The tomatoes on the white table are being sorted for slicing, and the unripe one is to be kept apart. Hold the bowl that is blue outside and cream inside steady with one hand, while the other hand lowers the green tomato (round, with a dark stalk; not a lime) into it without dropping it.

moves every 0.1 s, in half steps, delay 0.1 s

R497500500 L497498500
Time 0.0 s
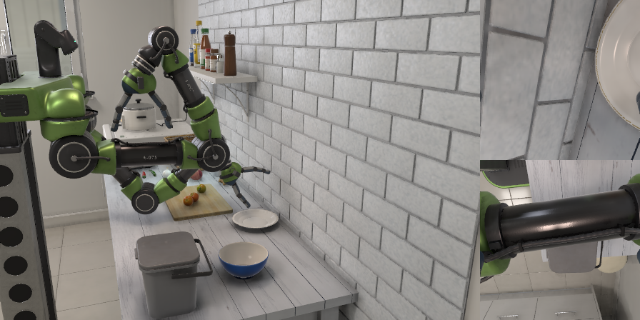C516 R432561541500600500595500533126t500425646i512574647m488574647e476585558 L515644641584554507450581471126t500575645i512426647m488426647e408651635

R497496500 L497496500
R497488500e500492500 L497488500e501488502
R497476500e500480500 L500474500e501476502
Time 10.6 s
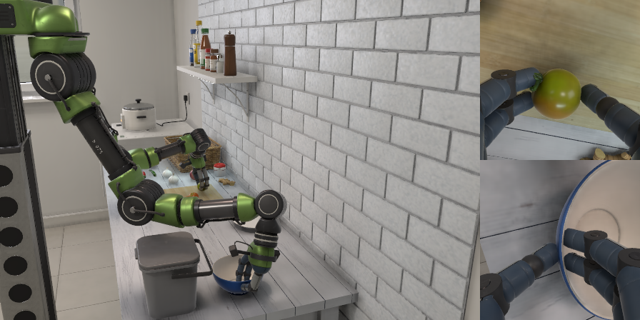C516 R502660500464588530482462591000t500492644i512510647m488509647e434607515 L456660699511599505452501588034t500525645i512476646m488472647e381614642

R502500519 L549442395500516497500
R501500522 L554454376499526496500t500491498
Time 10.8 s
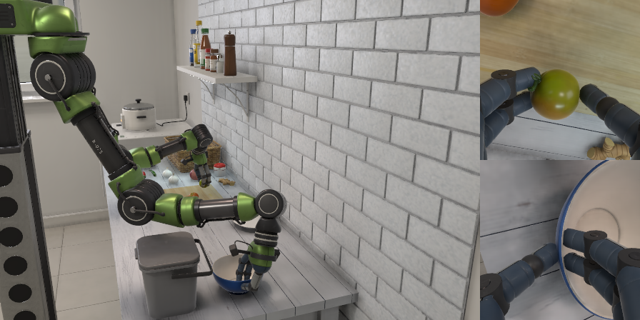C516 R502660501464588530482462591000t500492644i512509647m488509647e434607516 L460653690511599506454500589034t500525645i512476646m488472647e383614639

R501500524 L555464368498532494500
R502500526 L553472365498538494500i500505499
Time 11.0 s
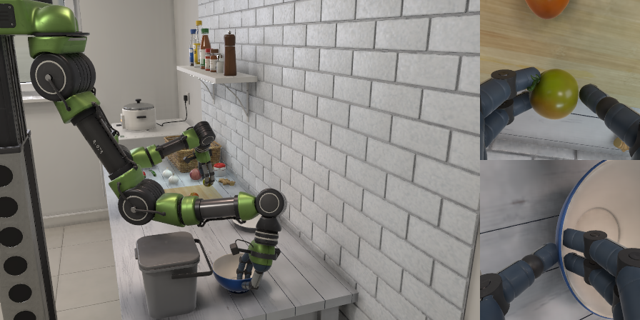C516 R502660502464588530482462591000t500492644i512509647m488509647e434607516 L464650682513599505459500591034t500525645i512476646m488472647e384614638

R502500526 L550476364498542494500
R501500524 L549482363497546492500
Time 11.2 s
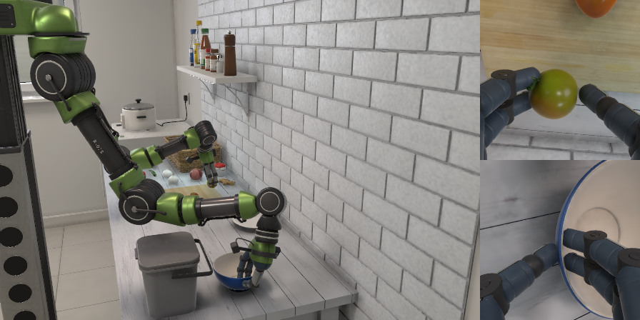C516 R503660504464588530482462591000t500492644i512509647m488509647e434607517 L470647669515599503470501595033t500525645i512476646m488472647e385614634

R500500523 L546484362496548491500
R500500520 L545488361497552490500
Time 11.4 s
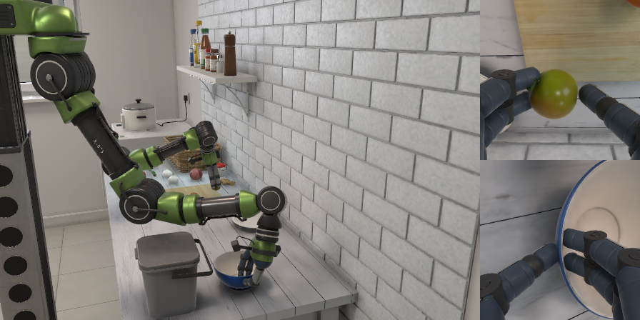C516 R503660506464588530482462591000t500492644i512509647m488509647e434607517 L474645657517599501483502599033t500525645i512476646m488472647e385614631

R499500516 L542488360497554490500
R500500513 L539490360497556490500
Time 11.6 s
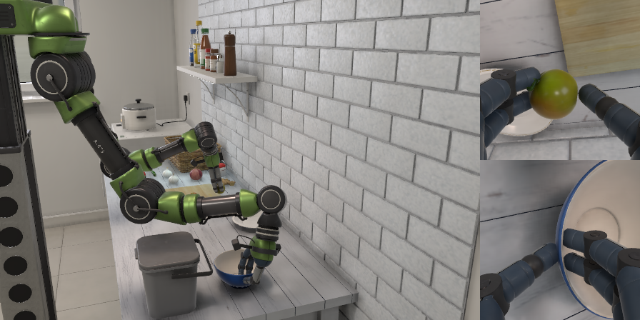C516 R503660508464588530482462591000t500492644i512509647m488509647e434607518 L479644644520598497499503600033t500525645i512476646m488472647e385614628

L538492361497558490500
L536494359497558490500
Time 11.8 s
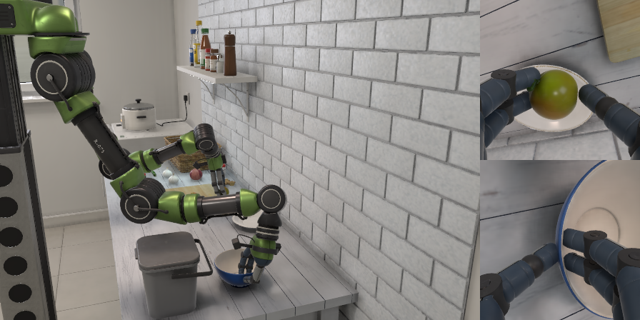C516 R503660509464588530482462591000t500492644i512509647m488509647e434607518 L483643631522597493517503599033t500525645i512476646m488472647e386613625

L535494361497558490500i500506499
R498500504 L533494362497558490500
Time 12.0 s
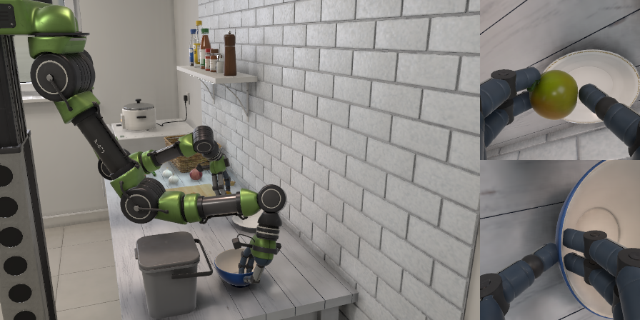C516 R504660509464588530482462591000t500492644i512509647m488509647e434607518 L487643619523597489534503594033t500525645i512476646m488472647e386613622

L530496361497558490500
L529498360497556490500m500509498
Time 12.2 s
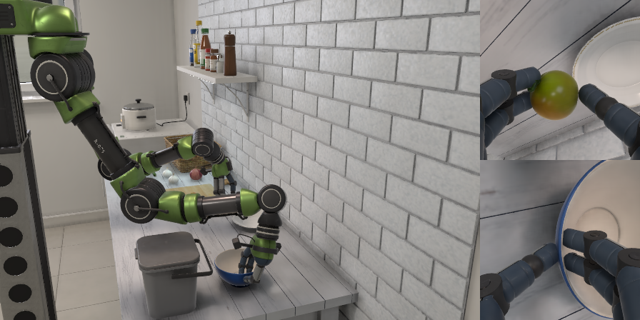C516 R504660509464588530482462591000t500492644i512509647m488509647e434607518 L490642606523596484551502586033t500525645i512476646m488472647e388612619

L527498357496556488500
L527498357497554490500
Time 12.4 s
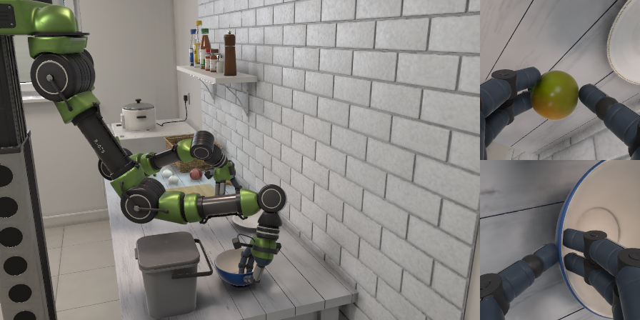C516 R504660509464588530482462591000t500492644i512509647m488509647e434607519 L493642593522595480565501576033t500525645i512476647m488472647e389611616

L524498356497554490500
L521500356497550490500
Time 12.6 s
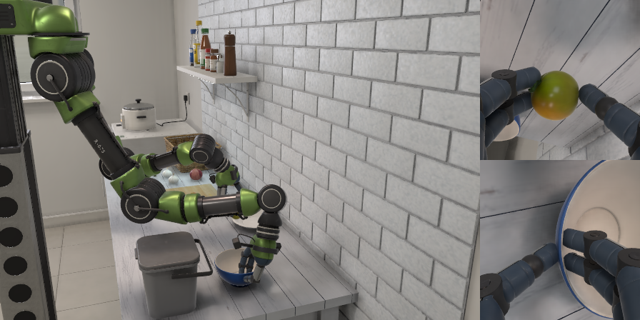C516 R504660509464588530482462591000t500492644i512509647m488509647e434607519 L496642579521595476577499563033t500525645i512476647m488472647e392610613

Ri500494498m500492496 L518504355496548491500
L517504354497544492500
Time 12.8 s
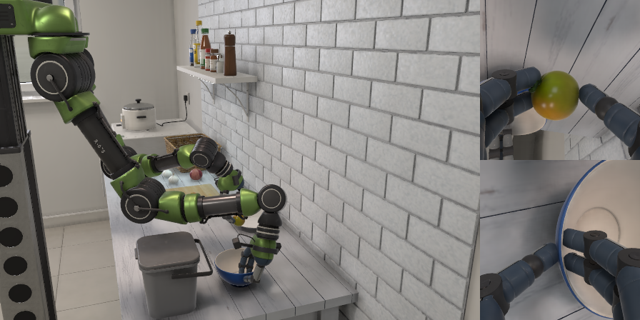C516 R504660509464588530482462591000t500492644i512509647m488509647e434607519 L498643566520594472587497550033t500525645i512476647m488472647e395607609

L515506358497540492500
L509510370498534494500
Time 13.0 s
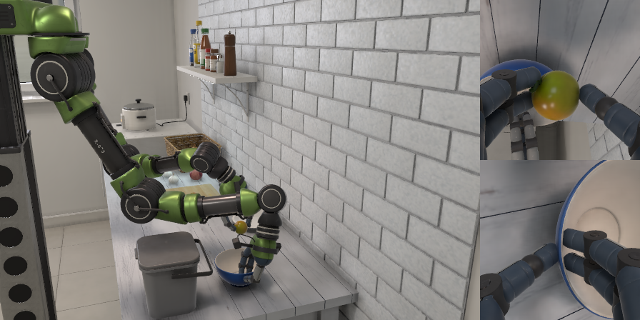C516 R504660509464588530482462591000t500492644i512509647m488509647e434607519 L500643553518593469593495537033t500525645i512476647m488472647e398604604

L507514390498526494500
L503518418498518494500
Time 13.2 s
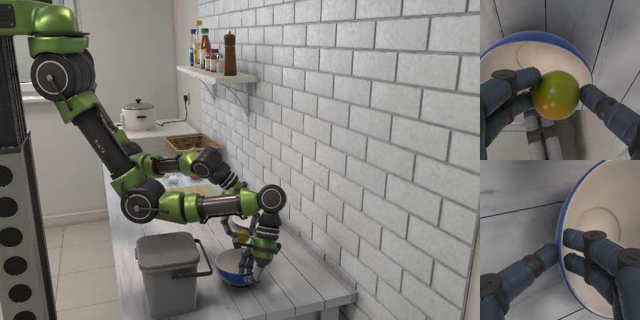C516 R504660509464588530482462591000t500492644i512509647m488509647e434607519 L501644540515593467596493526033t500525645i512476647m488472647e401600599

L502520446498512497500
L499514473
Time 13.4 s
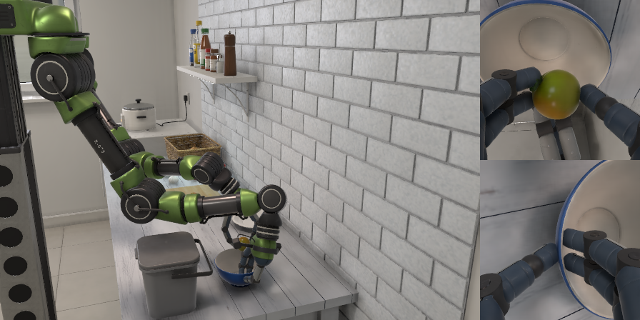C516 R504660509464588530482462591000t500492644i512509647m488509647e434607519 L502646531515593465598492520033t500525645i512476647m488472647e404597595

hold
hold
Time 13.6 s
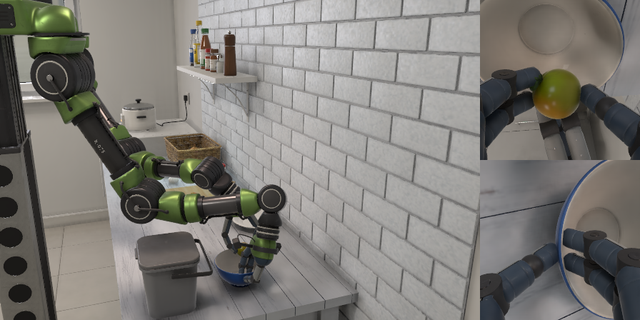C516 R504660509464588530482462591000t500492644i512509647m488509647e434607519 L502648528514592464598492517033t500525645i512476647m488472647e405595593

hold
hold
hold
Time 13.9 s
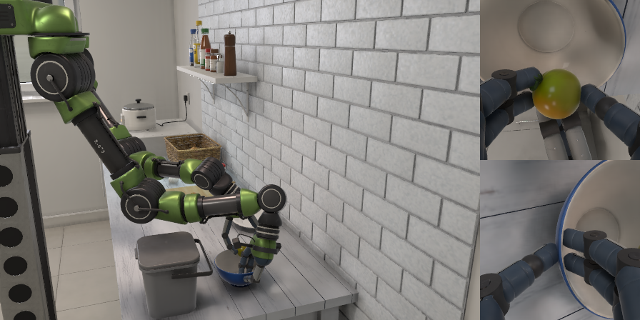C516 R504660509464588530482462591000t500492644i512509647m488509647e434607519 L502648528514592464598492517033t500525645i512476647m488472647e405595593

hold
L498498504
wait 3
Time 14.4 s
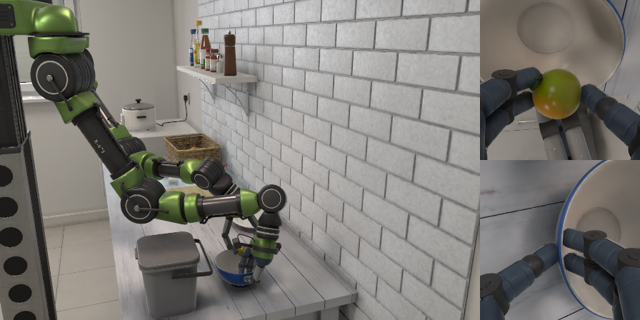C516 R504660509464588530482462591000t500492644i512509647m488509647e434607519 L502648528514592464598492517033t500525645i512476647m488472647e405596593

L496516501
L494534499
